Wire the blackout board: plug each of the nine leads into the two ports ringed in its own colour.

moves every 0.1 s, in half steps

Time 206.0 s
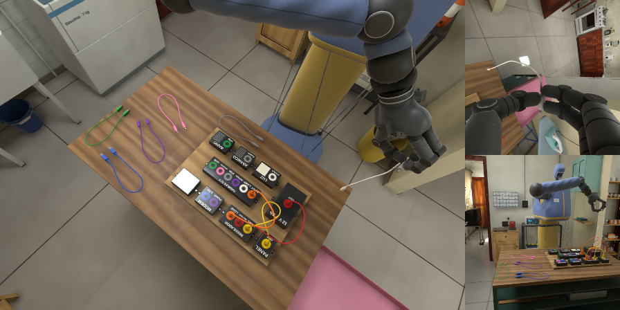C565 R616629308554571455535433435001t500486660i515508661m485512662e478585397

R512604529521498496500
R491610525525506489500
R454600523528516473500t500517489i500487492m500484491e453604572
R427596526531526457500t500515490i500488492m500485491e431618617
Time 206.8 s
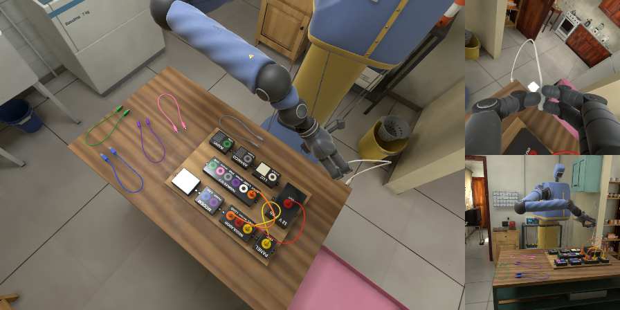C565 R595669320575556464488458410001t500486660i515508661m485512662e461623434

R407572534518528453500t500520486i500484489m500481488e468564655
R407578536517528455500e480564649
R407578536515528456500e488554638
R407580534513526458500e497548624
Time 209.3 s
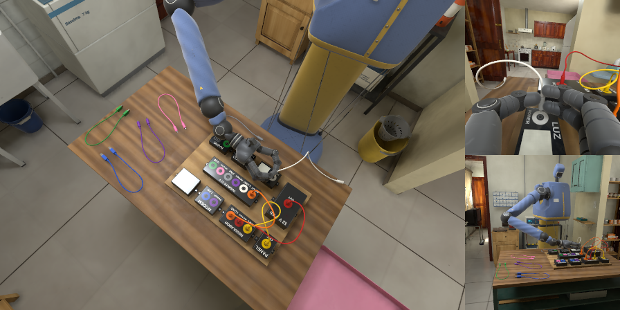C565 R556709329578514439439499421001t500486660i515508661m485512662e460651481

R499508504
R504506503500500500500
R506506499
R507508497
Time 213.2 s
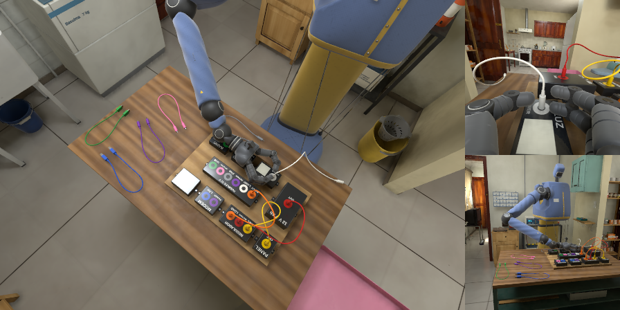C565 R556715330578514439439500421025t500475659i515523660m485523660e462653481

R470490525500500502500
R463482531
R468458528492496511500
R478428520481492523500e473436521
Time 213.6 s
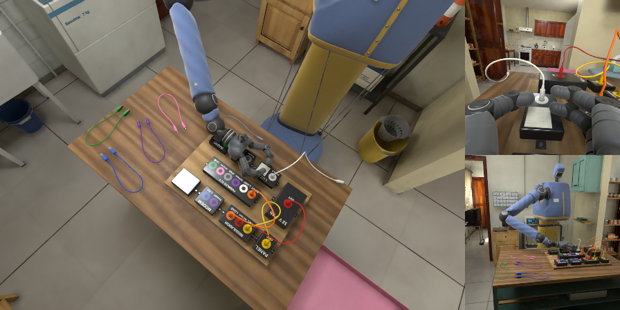C565 R548711336578515440439496421025t500475659i515523660m485523660e459647487

R496398509470486539500
R514382503459478551500
R542394496454470556500
R569414492452464557500
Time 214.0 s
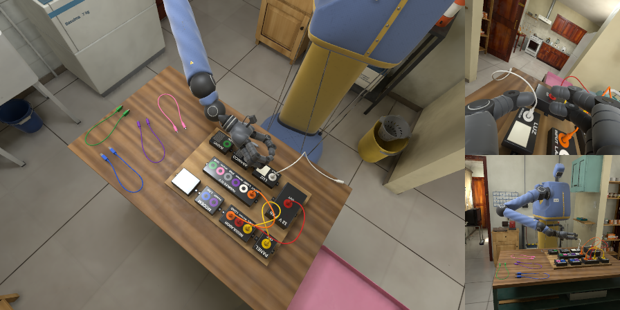C565 R551690337579526445459456420025t500475659i515523660m485523660e453632486

R603444486454458554500e492470417
R626472485457454550500e502482388
R640488482455448550500
R644494483453442552500
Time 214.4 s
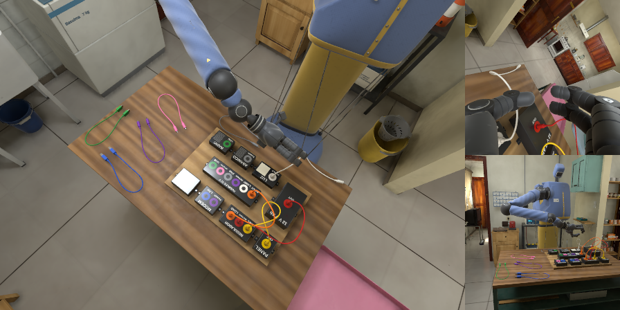C565 R575683334582541460507423436025t500475659i515523660m485523660e453628464

R642496486453440550500e533476339
R635496487455440548500
R627496487456440546500
R621496488456442544500
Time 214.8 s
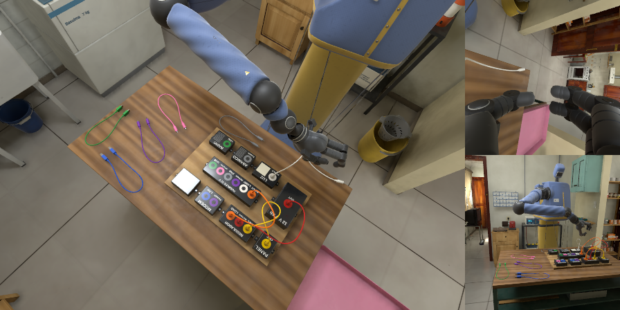C565 R603684331578559479555419479025t500476659i515523660m485523660e463622429

R613496488459444541500e569444351
R606498491461442539500e581434351
R600502492461440539500e590430359
R589510492463440541500e598442371
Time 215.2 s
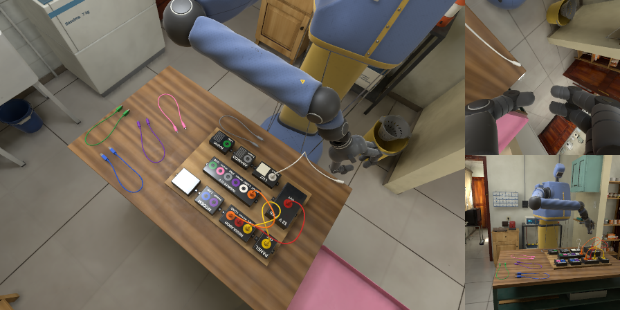C565 R625685329565575490574440530025t500476659i515523660m485523660e479610398

R573528492462436545500e608458379
R556550495465434550500e616498393
R535578499471432553500e622500400
R518600502477430554500e630474404
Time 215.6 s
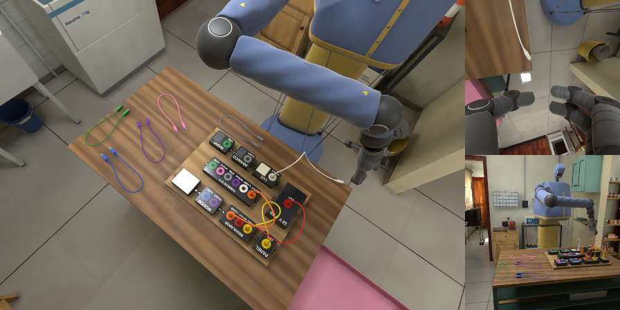C565 R636696328540592495562477575025t500476659i515523660m485523660e504606374

R506602501483438552500e626446413
R502592500489450543500e614460431
R502570502494468529500
R500544502497486516500
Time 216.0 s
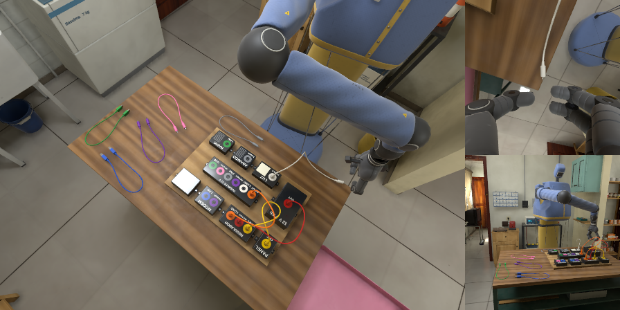C565 R636716327513599497532499595025t500476659i515523660m485523660e526599359

R500520502
hold
R502498502500500500500
hold
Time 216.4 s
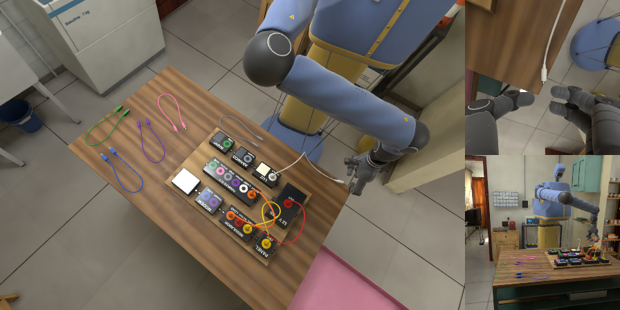C565 R636718327511599496531500595025t500476659i515523660m485523660e528599359

hold
hold
hold
hold
R502500502
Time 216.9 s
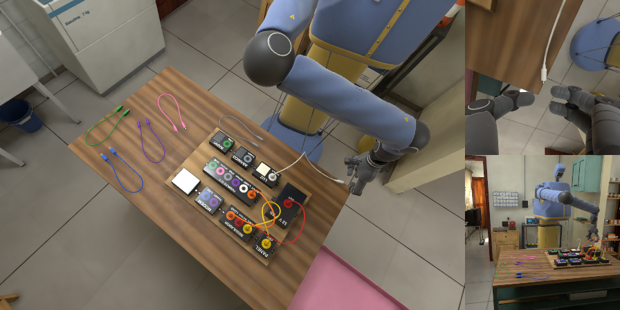C565 R636718328511599496530500595025t500476659i515523660m485523660e528599358

hold
R502500502
R502498502
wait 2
R493508503
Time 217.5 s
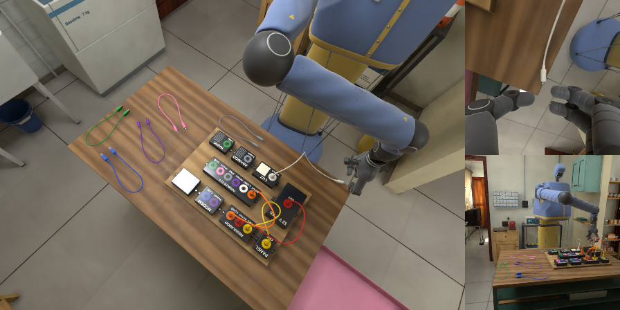C565 R635718328511599496530500595025t500476659i515523660m485523660e528600359

R485518505502498500500
R473522511
R469520512500496500500
R471520510
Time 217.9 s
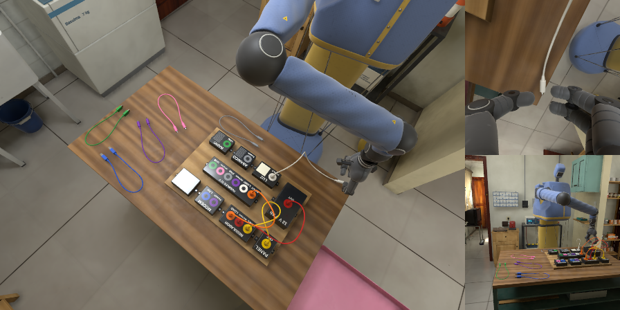C565 R630723330511599497529500596025t500476659i515523660m485523660e524602361

R480522508
R493522505
R500522502
R504518501
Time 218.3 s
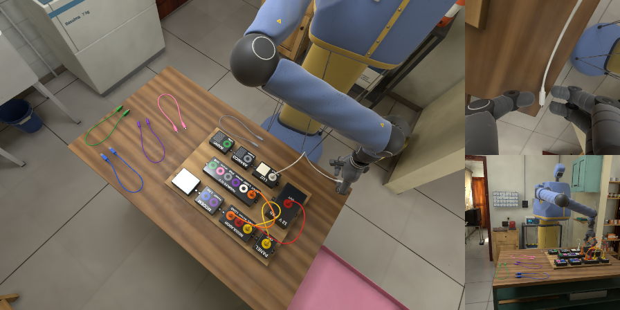C565 R627728330511599497528500596025t500476659i515523660m485523660e521605363

R504514501
R502508502
R502506502
hold
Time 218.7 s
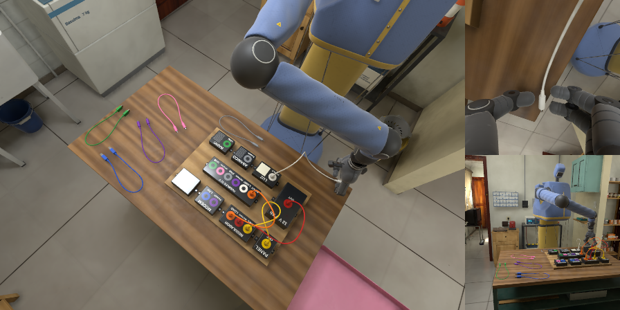C565 R627730331511599497528500596024t500476659i515522660m485523660e522607363

hold
Ri500501501
hold
Rt500506500i500497501m500496500
Ri500496501m500495500
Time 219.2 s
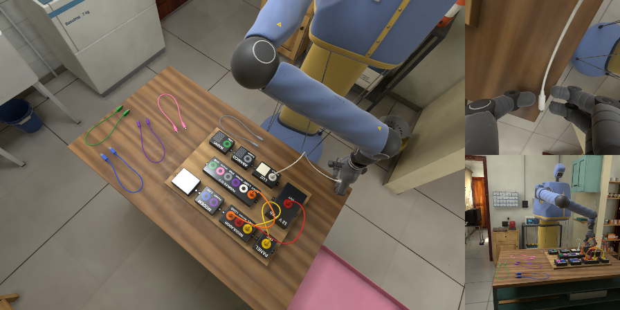C565 R627731331511599497528500596020t500478659i515521659m485521660e522607363

Rm500495500
Rt500503500i500496501m500495500
Rt500503500i500496501m500495500
Ri500496501m500495500
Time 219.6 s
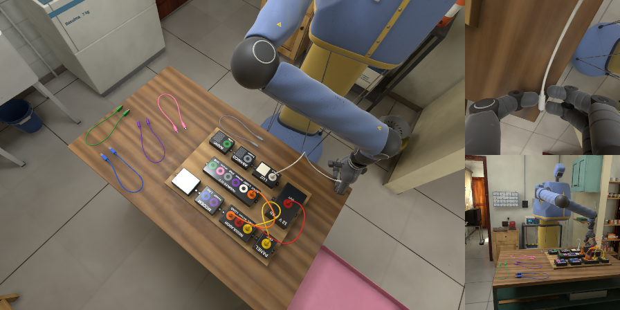C565 R627731331511599497528500596010t500483659i515516659m485515660e522607363

Rt500504500i500496501m500495500
Rt500504500i500496501m500495500
R502502500t500499500i500496501m500499500
Ri500496501
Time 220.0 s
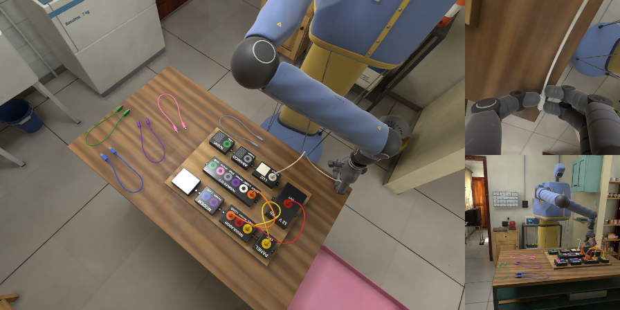C565 R627730331511599497528500596005t500485659i515513660m485512661e522607363

Rt500500499i500500501m500499499
Rt500505498i500499499m500496498
Ri500499499
hold
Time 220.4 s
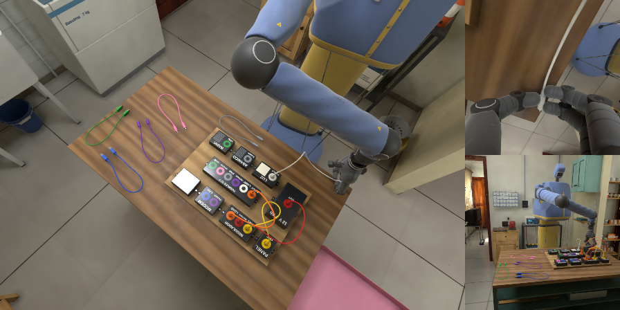C565 R627731330511599497528500596004t500485658i515512659m485512660e522607363

Ri500499500
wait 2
R502488502
R502470502
R504438501498500498500
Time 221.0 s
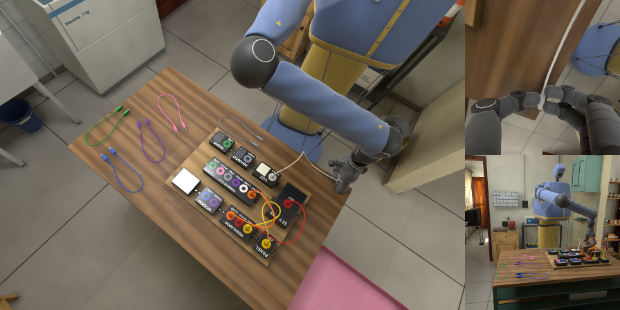C565 R627728331511599497528500596004t500485659i515512659m485512660e521606363

R502412500497504493500
R492390500500522482500
R479382502504544472500t500505498i500497499m500495498e395464562
R459394500511560466500e379470582
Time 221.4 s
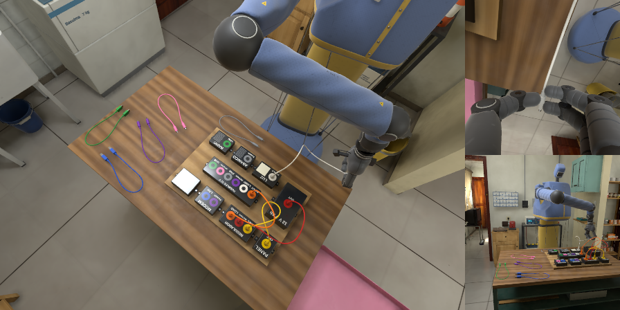C565 R626710330519598494539498592004t500486659i515512660m485512660e508597370

R447416499518566461500t500505497i500496498e378500596
R435438497524570460500t500506496i500495498m500494497e375532613
R423456497528572461500t500507496m500493497e378550626
R413474498531572459500e387560636
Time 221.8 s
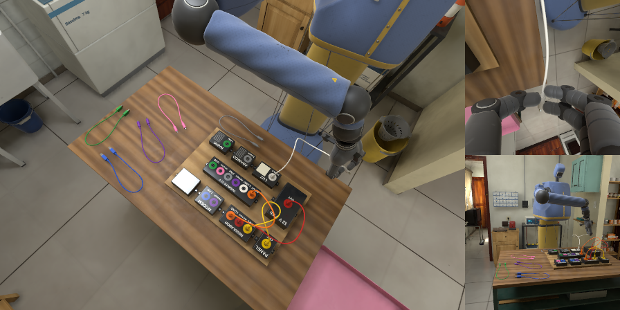C565 R612692330544590492576468556003t500486659i515512660m485512660e483600392

R406486499535574458500e397564642
R400494498539576457500t500508495i500494497m500492496
R395500497542578455500
R390502498544578454500t500509495i500493497m500491496
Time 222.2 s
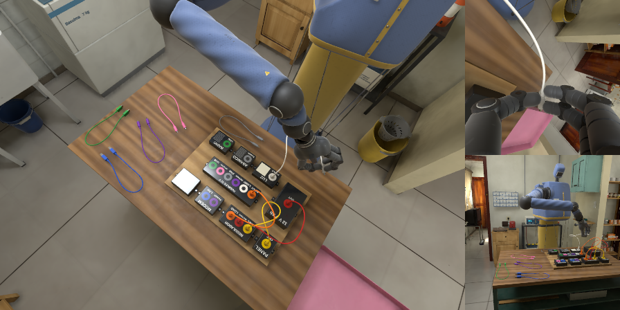C565 R591690329563576485577436498003t500486659i515511660m485512661e464613422

R384502497547578450500e444554656
R378502498548576446500t500510494i500493496m500490495e454548654
R374502499548574444500e466544646
R372502498548570444500t500512493i500492496m500489494e476540636
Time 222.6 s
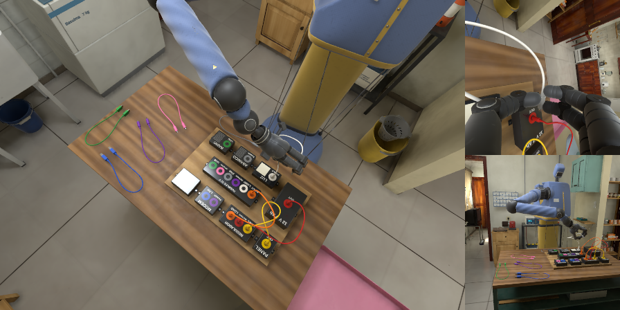C565 R566690328575558470533427440003t500486659i515511660m485511661e454622452

R370500498548566443500e483530621
R372500496547560442500
R370502496545554442500t500513492i500491495m500488493
R372504496543550441500
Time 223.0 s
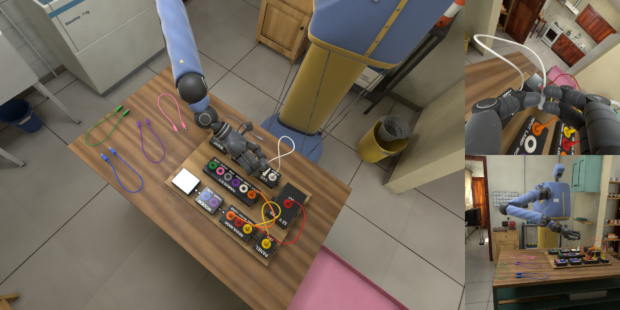C565 R538689327579540453474452416002t500486659i515510660m485511661e452628475

R384510499541544441500
R406520499534534444500t500514491i500490494m500487493
R444544495524522454500e517548518
R480564488513514466500t500515490i500489494m500486492e520556494
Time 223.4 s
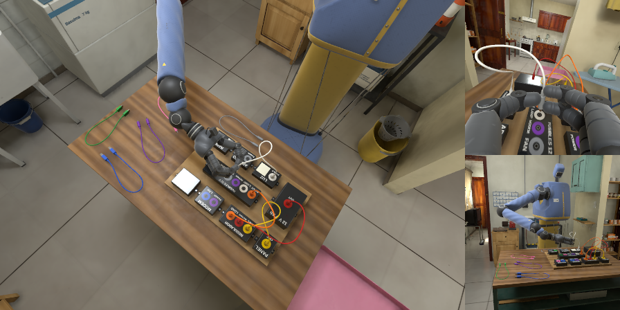C565 R518693326578523441442491419002t500486659i515510660m485511661e454635485

R515570478506506479500
R534566472504502491500t500516490m500485492
R545542468
R545522470500502500500t500517489i500488493m500484491
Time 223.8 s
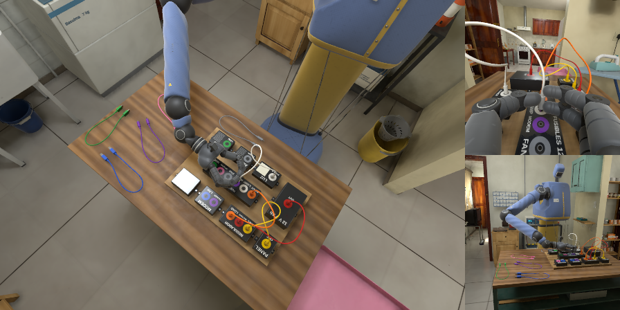C565 R521706321578517440440500420002t500486659i515510659m485511661e458646479

R533506478t500518488
R521500488t500516490i500489494m500485492
R511496496t500515491i500490495m500486493
R506498499
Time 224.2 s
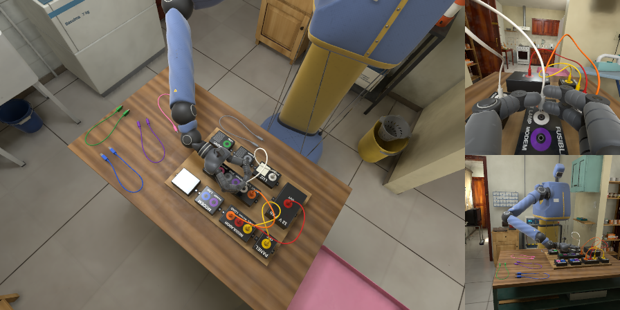C565 R527708317578517440439500421002t500486659i515510660m485511661e460649476

Rm500486492
hold
R502496500
hold
hold
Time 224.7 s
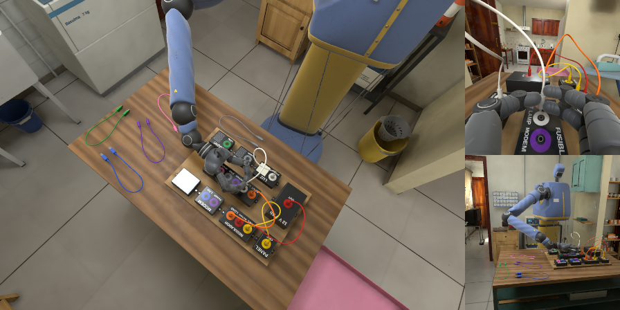C565 R527708317578517440439500421002t500486660i515510660m485511662e460649476

hold
R502500502
R499502504500500498500
R497506504498500498500
R500508502
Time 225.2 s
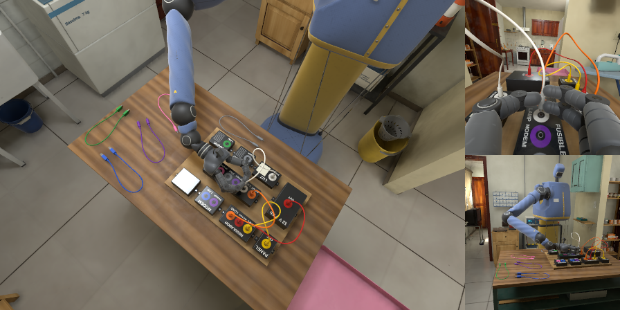C565 R527709317578516440439500421002t500486660i515510660m485511662e460649476

R502508500
R504506499
R507506497
R509506498
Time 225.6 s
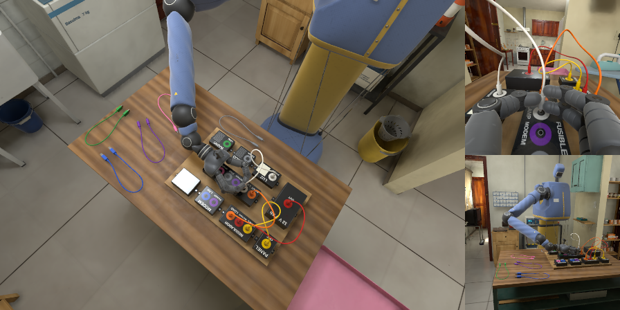C565 R527711317578516440439500421002t500486660i515510660m485511662e461651475

R506508499
R502508500
R500508502
R502510502t500516490i500489494m500485492
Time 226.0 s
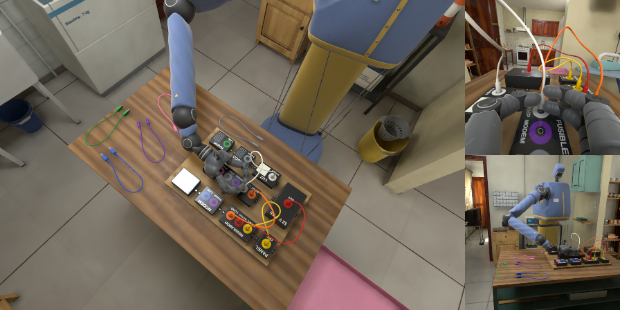C565 R527713316578516440439499421001t500487660i515510660m485511662e461652475

R504496503t500518488i500487492m500484490
R504494503
Rm500483490
hold
hold
